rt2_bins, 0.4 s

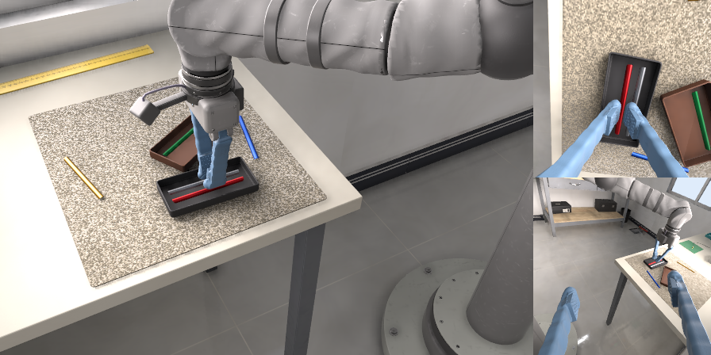R 361 -232 282, 28 86 -41, 93 -13 36, 124. L 698 140 32, 1 0 -100, 39 -92 0, 6. Camera 680 753 612, -7 -72 -69, -100 8 3

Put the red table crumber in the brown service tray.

0 128 128 128 128 128 128 0 128 129 117 128 128 128 238
